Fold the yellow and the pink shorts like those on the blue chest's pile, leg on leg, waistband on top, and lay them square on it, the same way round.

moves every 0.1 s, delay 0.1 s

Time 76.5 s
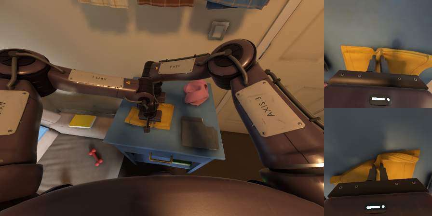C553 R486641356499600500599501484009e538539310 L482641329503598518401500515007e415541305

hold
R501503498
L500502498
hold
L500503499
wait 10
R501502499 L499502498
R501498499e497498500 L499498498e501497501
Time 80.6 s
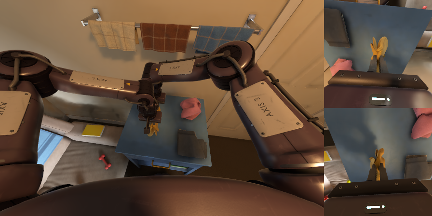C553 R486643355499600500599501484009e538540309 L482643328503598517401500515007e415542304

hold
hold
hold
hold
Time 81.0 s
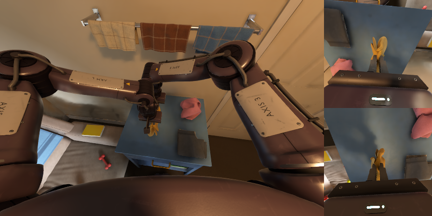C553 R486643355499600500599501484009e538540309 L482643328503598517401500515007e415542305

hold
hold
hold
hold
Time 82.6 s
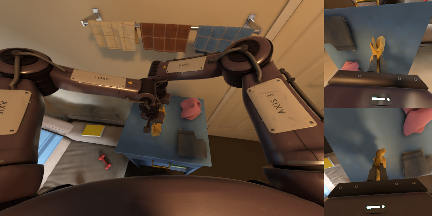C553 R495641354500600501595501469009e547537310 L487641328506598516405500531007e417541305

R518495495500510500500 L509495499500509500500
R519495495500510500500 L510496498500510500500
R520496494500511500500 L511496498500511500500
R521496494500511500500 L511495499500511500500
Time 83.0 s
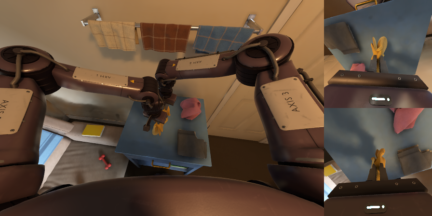C553 R503639352500600501589501454009e556536310 L491639328508599515411500545007e419540305

R521496494500511500500 L511495500501511500500
R521496494500512500500 L512496500501512500500e510494501
R522496494500512500500 L512496500500512500500e510495501
R522496494500512500500 L512496501500512500500
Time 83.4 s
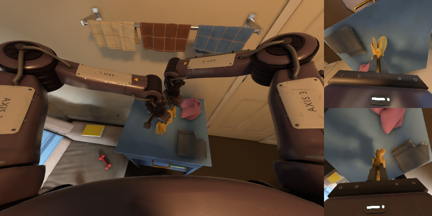C553 R512637350500600501580501439009e566535308 L496637328511598514420500561007e423537306

R522496494500512500500e516497496 L513496501500512500500
R522497494500512500500 L513497501500512500500
R522498494500512500500 L513498502500512500500
R522499493500512499500 L514499503500513500500
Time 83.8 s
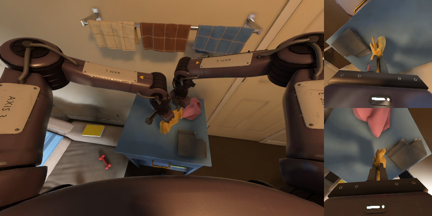C553 R522637348499600501567501426009e575535305 L502636330513598512433500574007e427537307

R521498494500513499500 L514498504500513500500
R521498494500513500500 L514498503500512500500
R521499494500512500500 L514499504500512499500
R520500494500512500500 L514499504500512499500
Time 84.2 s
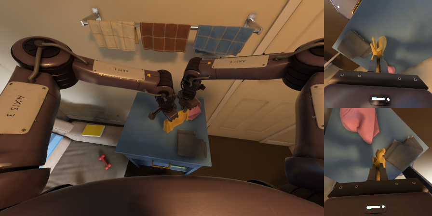C553 R531636346500600501551501414009e584535302 L508636332515598508448501586007e432537307

R520499494500512500500 L514499504501512500500
R520499494500512500500 L515499504501512500500
R519499494500512499500 L515499504500512500500
R518500494500511499500 L514499504500511500500e518497499
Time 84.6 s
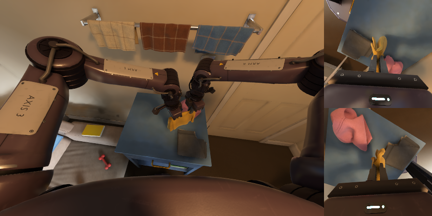C553 R540636344500600501535501406009e591536298 L515636334516598506465500594007e439537308

R517499494500511500500e510500493 L513499504500511500500
R517499494500511500500 L513499504500511500500
R516499494500511500500 L514499504500511499500
R516500494500510500500 L513500504501510499500
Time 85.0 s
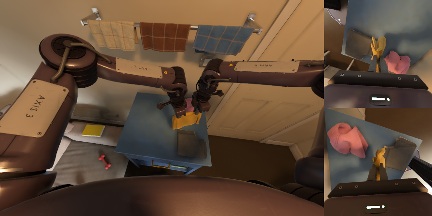C553 R548636342500600501518501402009e597536294 L521636337517598503482501598007e446536307

R515500494500510500500 L513500504501509500500
R514500494500509499500 L512500503500509500500
R513500495500509499500 L512500503500509500500
R512500496500508500500 L511500503500509500500
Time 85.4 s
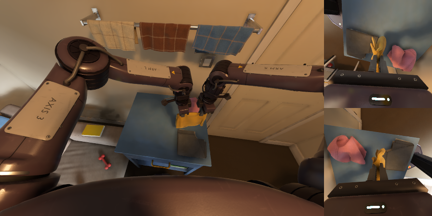C553 R555637340501600501504501400009e601537290 L527637339517598500496500600007e453537306

R511500495500508500500 L510499502500508500500
R510500495500508500500 L510499502501507500500
R509500495500507500500 L510500502501507499500
R508500496500506499500 L509500501500506499500
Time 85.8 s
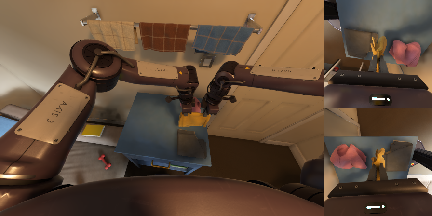C553 R559637338500600501492501400009e605539287 L533637340517598499507500600007e459538305

R507500496500505499500 L506499501500505500500
L503499500
hold
R499499499500500500500
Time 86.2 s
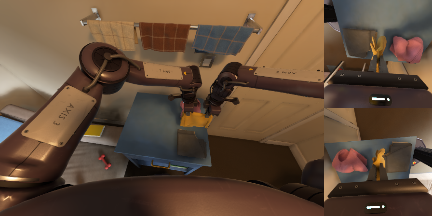C553 R561638338501600501488501401009e606539286 L535637341517598498512500599007e462539304

hold
hold
hold
R499499499 L498499498
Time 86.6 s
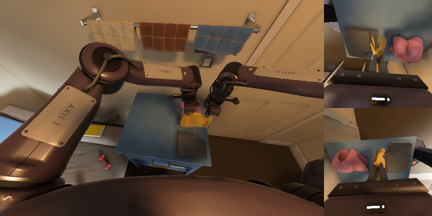C553 R562638338501600501488501401009e606539286 L535637341517598498512500599007e462539304

R498498499 L497500498
hold
R498499499 L497499499
hold
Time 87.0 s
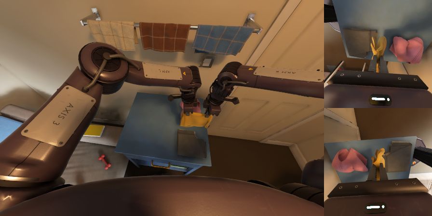C553 R561637338501600501488501401009e606539286 L534637341517598498512500599007e462539305

hold
hold
hold
hold
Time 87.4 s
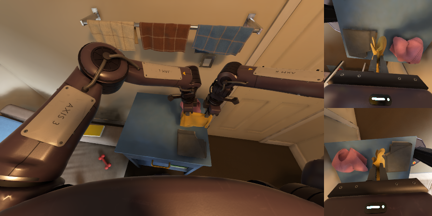C553 R561638338501600501488501401009e606539286 L534637341517598498512500599007e462539305

hold
hold
hold
hold
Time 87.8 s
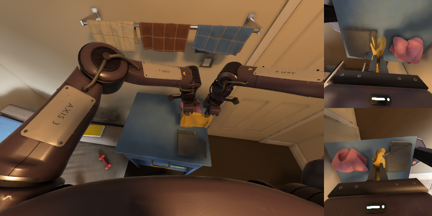C553 R561638338501600501488501401009e606539286 L534637341517598498512500599007e462539305

hold
hold
R499501497503500500500 L499501498503501499500
R499503496506500500500 L499502497506501499500
